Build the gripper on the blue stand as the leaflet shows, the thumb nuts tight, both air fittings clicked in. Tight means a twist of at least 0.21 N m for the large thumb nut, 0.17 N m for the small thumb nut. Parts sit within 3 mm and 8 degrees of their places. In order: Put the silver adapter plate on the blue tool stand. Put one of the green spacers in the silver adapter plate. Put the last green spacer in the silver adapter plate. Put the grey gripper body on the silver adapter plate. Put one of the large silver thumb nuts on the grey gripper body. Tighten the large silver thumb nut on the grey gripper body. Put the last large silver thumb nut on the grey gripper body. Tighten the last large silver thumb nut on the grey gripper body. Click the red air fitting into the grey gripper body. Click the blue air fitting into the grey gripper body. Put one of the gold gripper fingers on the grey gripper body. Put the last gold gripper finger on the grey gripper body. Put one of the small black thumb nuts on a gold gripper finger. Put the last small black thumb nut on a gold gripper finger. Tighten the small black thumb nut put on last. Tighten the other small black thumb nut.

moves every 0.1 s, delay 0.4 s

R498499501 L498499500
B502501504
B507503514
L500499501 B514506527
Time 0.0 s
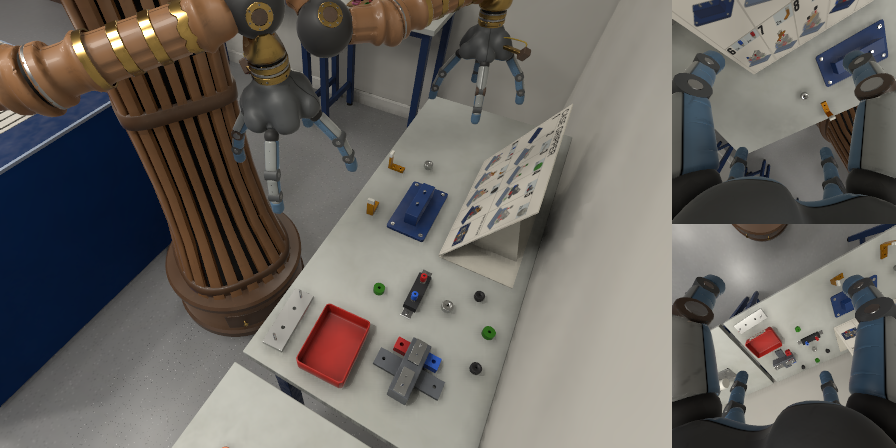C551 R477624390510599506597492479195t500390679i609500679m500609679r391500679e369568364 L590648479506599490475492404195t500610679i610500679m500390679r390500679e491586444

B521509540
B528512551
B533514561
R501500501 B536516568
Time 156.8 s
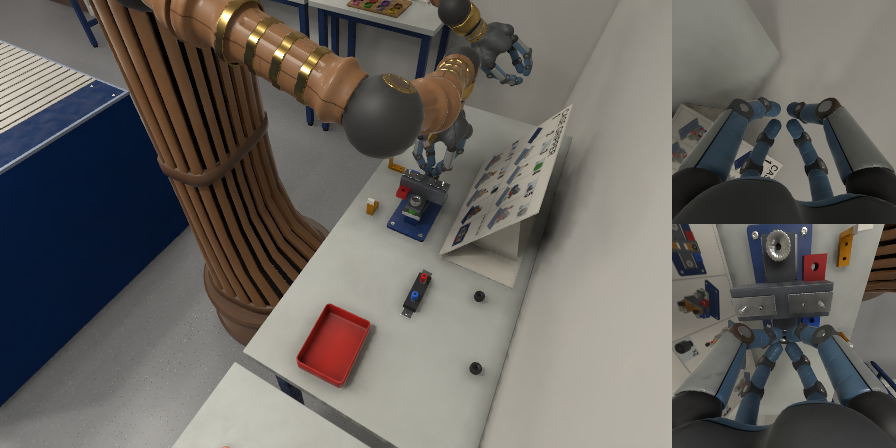C551 R564679446500600500464500593014t500483678i517500679m500517679r484500678e511578361 L631653514579561491533470590019t500519679i520500679m500481679r481500679e539587615

R499499499501452500500e504490503
R498499499501452500500
R499499500500453500500e504491504
R498499500500453500500
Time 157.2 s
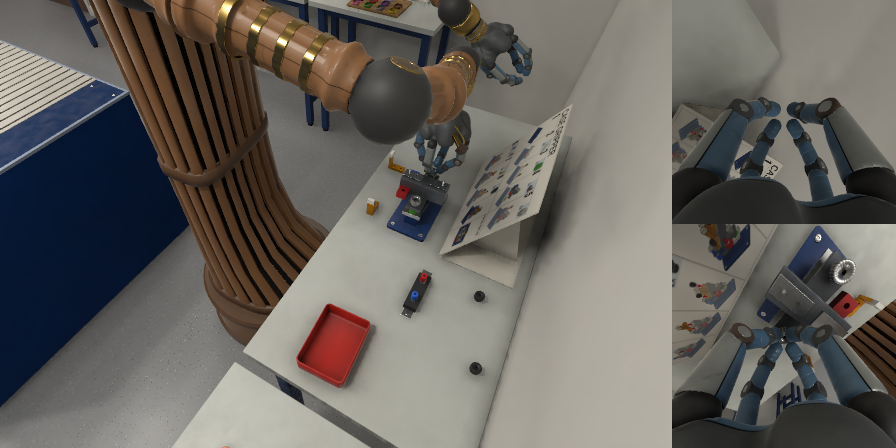C551 R564679446500600499411500546014t500483678i517500679m500517679r484500678e513573362 L631653514579561491533470590019t500519679i520500679m500481679r481500679e539588615

R499499500500452500500e504490504
R499499500500452500500e507484508
R499499499500457500500
R499499499501475500500e503494504
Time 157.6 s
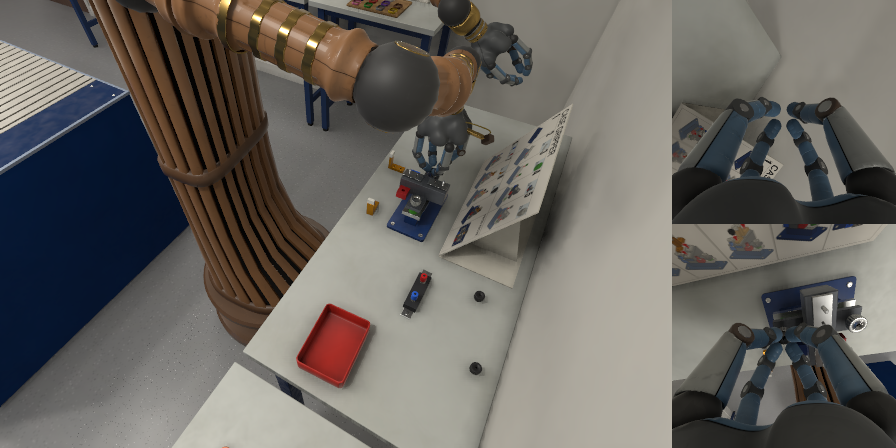C551 R564679446500600500403500475014t500483678i517500679m500517679r484500678e515569363 L631653514579561491533470590019t500519679i520500679m500481679r481500679e539588615

R498500499501492500500
hold
hold
R498504500
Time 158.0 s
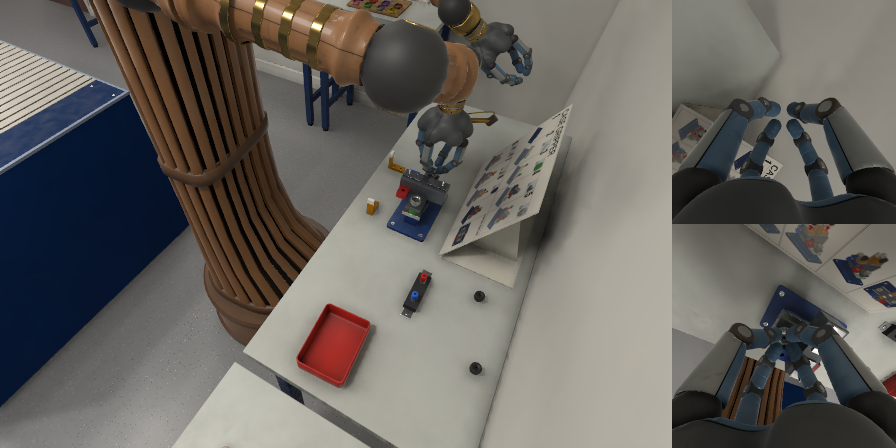C551 R564680446500600500433499426014t500483678i517500679m500517679r484500678e516563365 L631653514579561491533470590019t500519679i520500679m500481679r481500679e539588615

R498508500500503500500e499513501
R499506500500520500500e494527496
R499505498499538499500r498500502e492529494
R499505498499547499500r497499502e495522498
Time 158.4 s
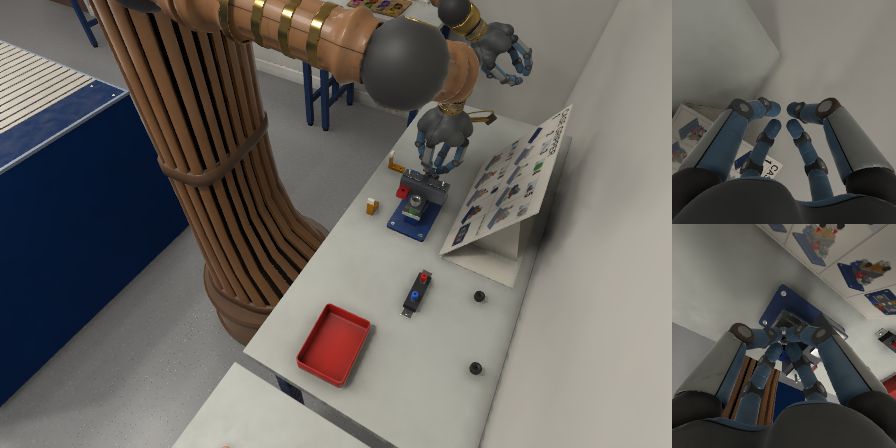C551 R564680446500600500433500425014t500483678i517500679m500517679r484500678e516564365 L631653514579561491533470590019t500519679i520500679m500481679r481500679e539588615

R499505498500549500500r497499503e497515500
R499505498500549500500r496499503e497514500
R499505498499548500500m499500500e497514500
R499505498499548500500r495498504e497515501
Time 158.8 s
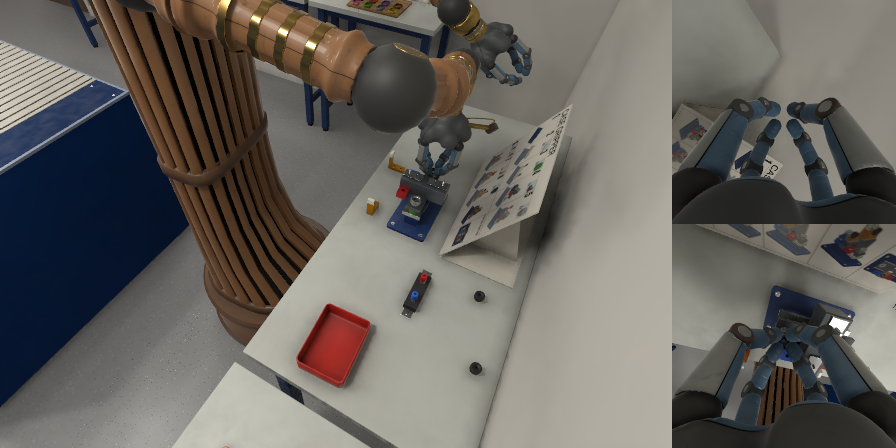C551 R564681446500600500407500463014t500483678i517500679m500517679r485501677e514572363 L631653514579561491533470590019t500519679i520500679m500481679r481500679e539588615

R498505498499549500500e497515501
R498505499499549500500r494498504e496515500
R498506499499549500500r493497504e496519502
R498506499499548500500i499501499r492497504e496518502
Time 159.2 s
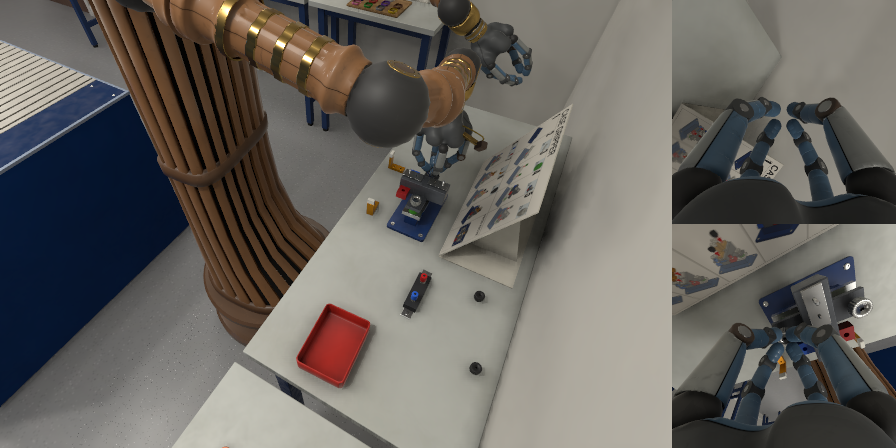C551 R564681446500600501406499534015t500483678i517500679m500517679r486501677e512577361 L631653514579561491533470590019t500519679i520500679m500481679r481500679e539588615

R498505498499548500500r491497505e496517502
R498505499500549500500r490497505e495518502
R498505499500549501500e495519503
R498505499500549501500r489498505e495519503
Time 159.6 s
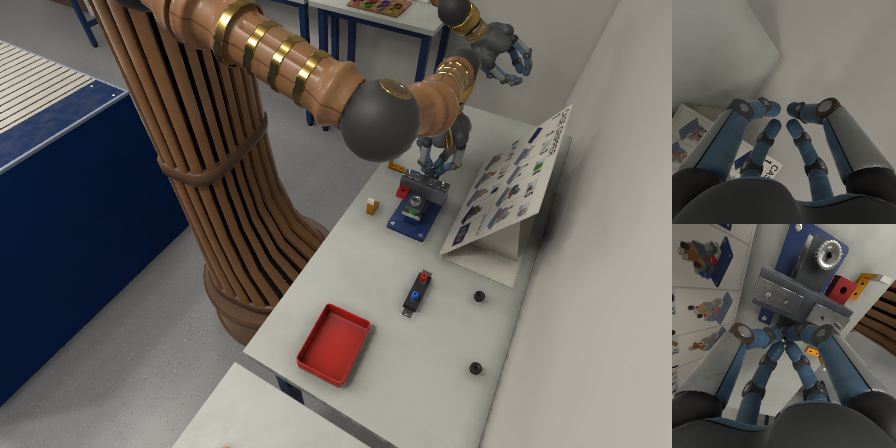C551 R564681446500600500452500588015t500483678i518499679m500517679r487501677e510583361 L631653514579561491533470590019t500519679i520500679m500481679r481500679e539588615

R498505498499550501500i498501499r488498506e495519504
R498505499499551501500r487499506e494521505
R498505499500551500500i498501499e493522505
R498505499500551500500r486499506e492522504
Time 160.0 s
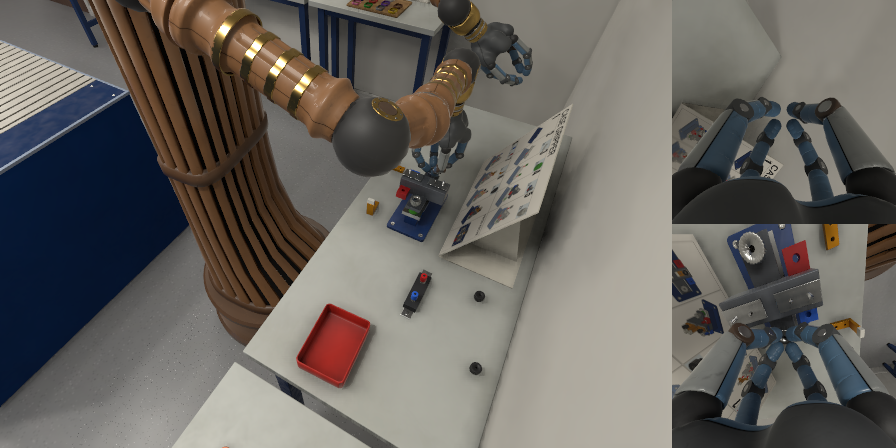C551 R564681446500600501523499597015t500483678i518500679m500517679r487499677e507589360 L631653514579561491533470590019t500519679i520500679m500481679r481500679e539588615

R498505499500551501500r485499507e492523505
R498506498500550501500e492523506
R498506498500550500500i500500501r485500507e490524506
R498506499500549500500i500499500e490524507
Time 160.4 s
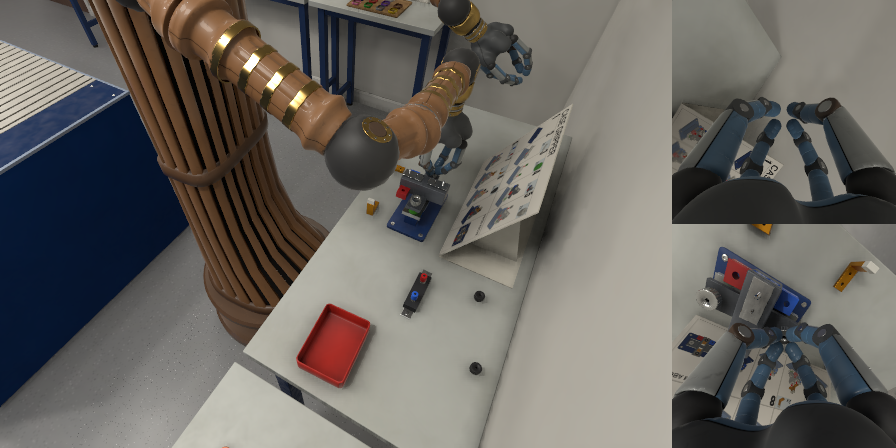C551 R564681446501600500584500555015t500483678i517500679m500517679r486499677e504597361 L631653514579561491533470590019t500519679i520500679m500481679r481500679e539588615

R498506499500547500500e494516506
R498506499501545500500i500499500r484500507e495513505
R498506499501546500500e492518506
R497506500501550500500r484499508e489524509
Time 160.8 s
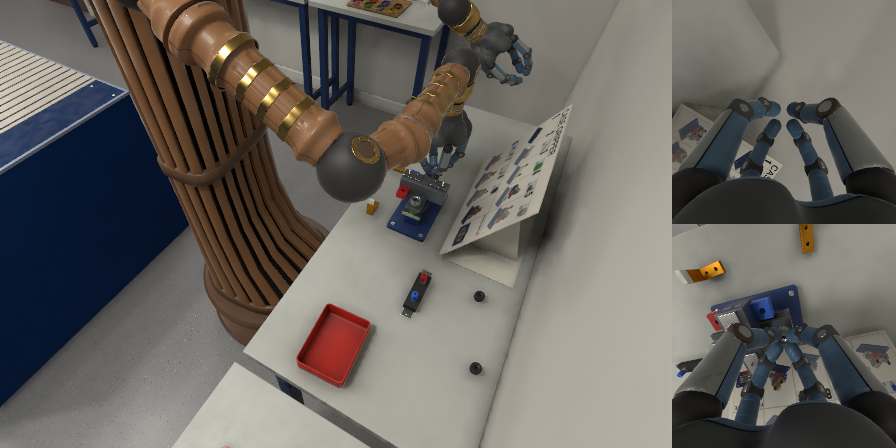C551 R564681446500600499599500483015t500483678i517501679m500517679r485500678e500606363 L631653514579561491533470590019t500519679i520500679m500481679r481500679e539588615

R497506500500552500500e487527511
R497506500500553499500r484499507e487527513
R497507500500553499500r484499507e487527514
R498507500500553499500e487527515
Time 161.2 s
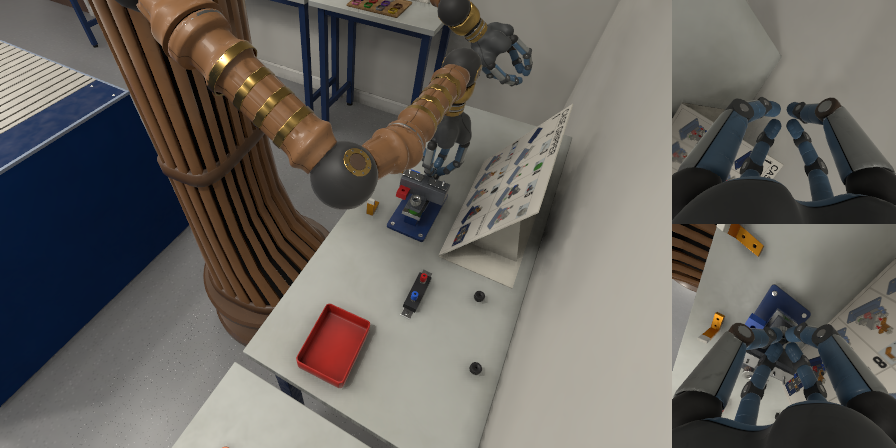C551 R564681446499600500564500423015t500483678i517500679m500517679r484500678e498612366 L631653514579561491533470590019t500519679i520500679m500481679r481500679e539588615

R498504500500541499500r484498507e490520513
R498499500500520499500
R498497501500494499500r485497507
R498498501500468499500r493498503e509485492
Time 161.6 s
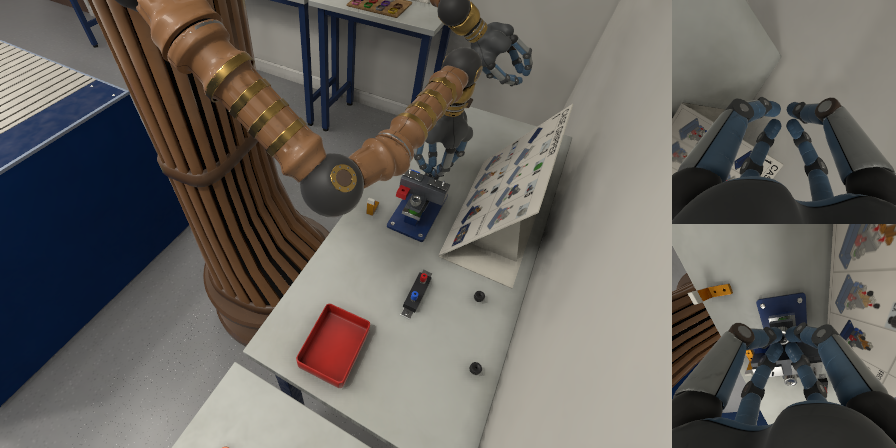C551 R564680446499600500491500400015t500483678i517500679m500517679r483501679e493623371 L631653514579561491533470590019t500519679i520500679m500481679r481500679e539588615

R498498499500453499500r509500496
R498498498500448499500r513501494e513475487
R498499499500448500500r511501495
R499499499500448500500r506501497e513474491
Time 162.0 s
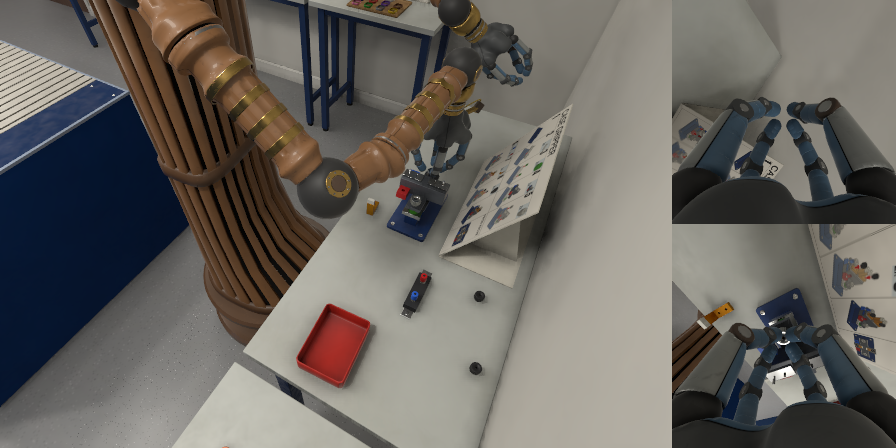C551 R564680446499600500487500401015t500483678i517500679m500517679r469499685e492625372 L631653514579561491533470590019t500519679i520500679m500481679r481500679e539588615

R499499500500448500500
R499498499500449500500e511477493
R498499500501450501500
R499499500501450501500e511478496
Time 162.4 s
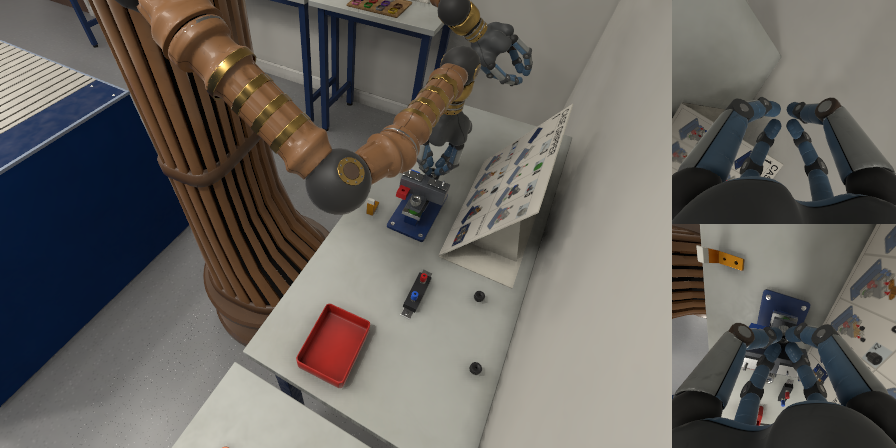C551 R564680446500600500568499426015t500483678i517500679m500517679r482500680e498612365 L631653514579561491533470590019t500519679i520500679m500481679r481500679e539588615

R499500499500450500500
R499499499500451500500e510479498
R498499500500451501500
R499499499500450500500
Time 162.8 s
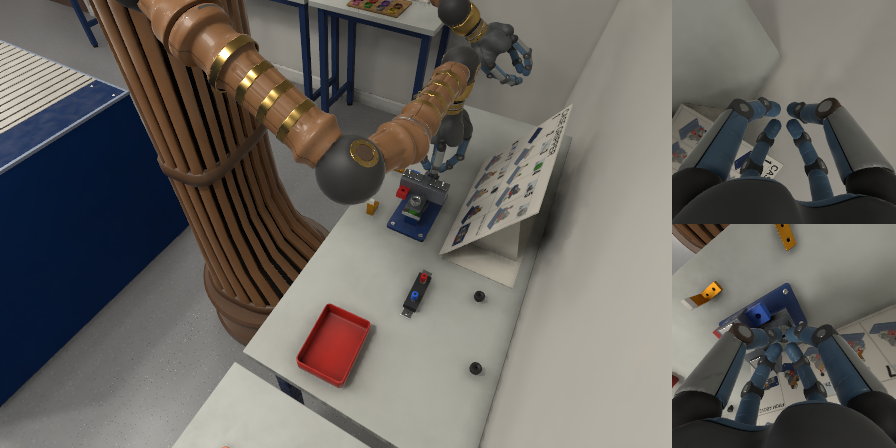C551 R564680446500600500600500494015t500483678i517500679m500517679r483500679e502602362 L631653514579561491533470590019t500519679i520500679m500481679r481500679e539588615

R499499499501450500500e507483499
R499499499501460500500
R498499499500480500500
R498499500
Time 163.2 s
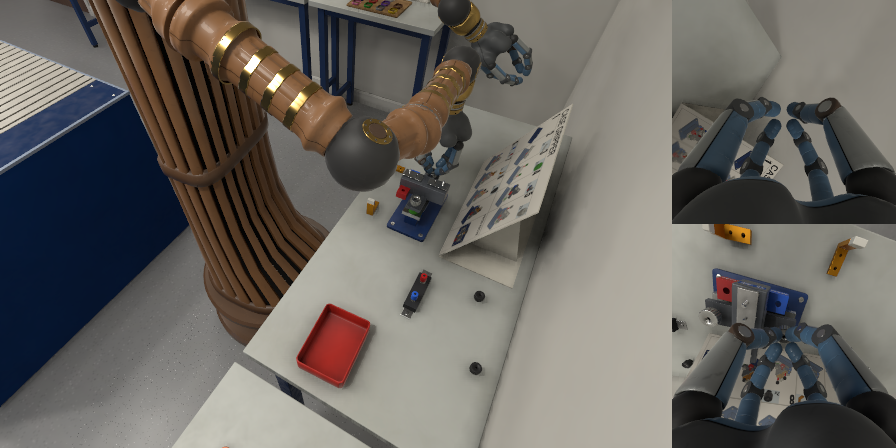C551 R564680446500600499576500564015t500483678i517500679m500517679r483500679e505594361 L631653514579561491533470590019t500519679i520500679m500481679r481500679e539588615

R499499500500500500500
hold
hold
R498499500500479500500e505491502
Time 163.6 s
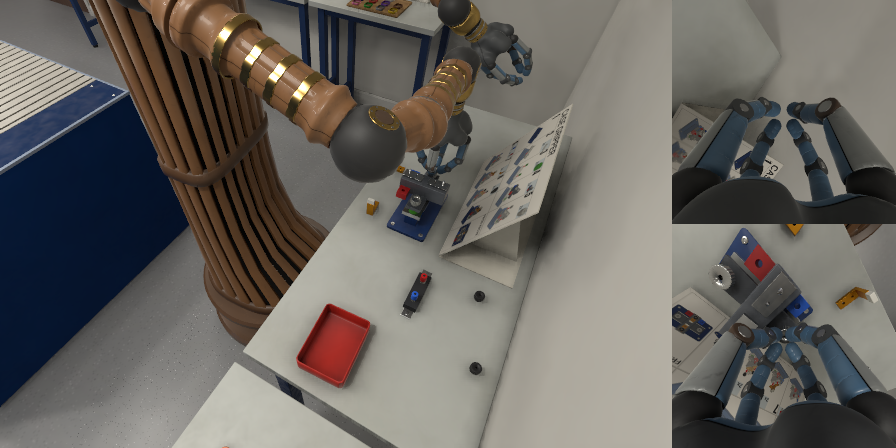C551 R564680446500600500548500588015t500483678i517500679m500517679r483500679e507590360 L631653514579561491533470590019t500519679i520500679m500481679r481500679e539588615

R498499500500458500500
R499499500500451500500e507484502
R499499499500452500500
R499499499500452500500e506486502
R498500499501452500500
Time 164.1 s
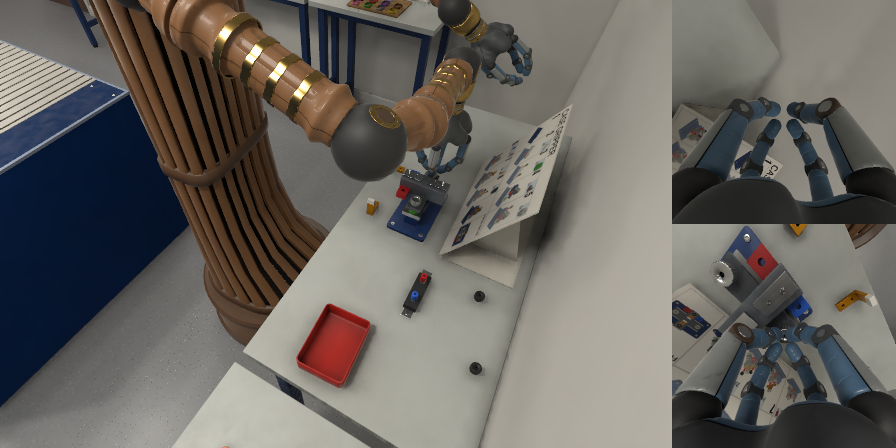C551 R564680446500600500528500596015t500483678i517500679m500517679r483500679e508587360 L631653514579561491533470590019t500519679i520500679m500481679r481500679e539588615

R498499499500453500500e506486503
R498499499500453500500
R499498500500452500500e506487504
R498499500501452500500
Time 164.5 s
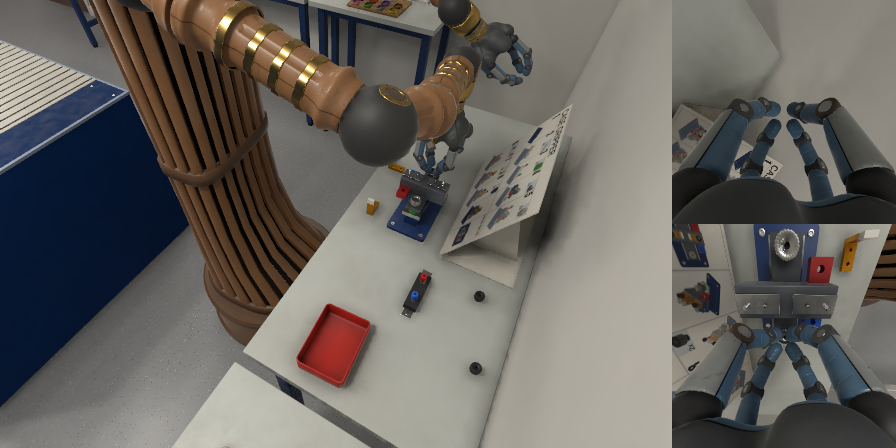C551 R564680446500600500456500590015t500483678i517500679m500517679r483500679e510581361 L631653514579561491533470590019t500519679i520500679m500481679r481500679e539588615

R499499500500453500500e504490503
R499499499500453500500
R499499499500452500500e504490503
R499499499501452500500
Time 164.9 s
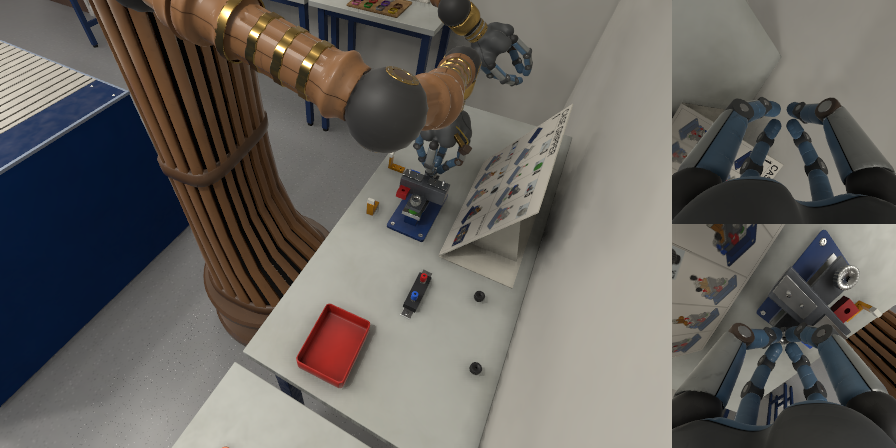C551 R564680446500600500408500538015t500483678i517500679m500517679r483500679e512575362 L631653514579561491533470590019t500519679i520500679m500481679r481500679e539588615

R498499500501453500500e504491504
R498500499500456500500
R499504500500472499500
R499508500500494500500
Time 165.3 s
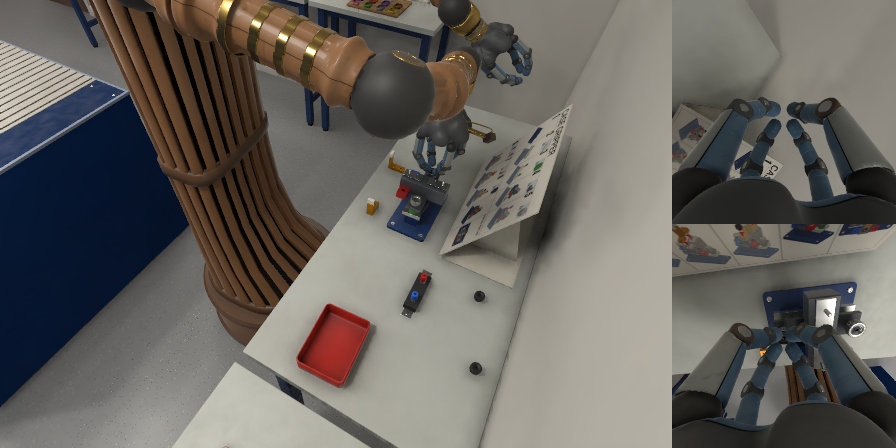C551 R564680446500600500405500468015t500483678i517500679m500517679r483500679e514571362 L631653514579561491533470590019t500519679i520500679m500481679r481500679e539588615

R498506499500519500500e500508502
R499505499500539500500e499510501
R499505499500547500500e497513499
R499504499500549499500i500501500e496515498
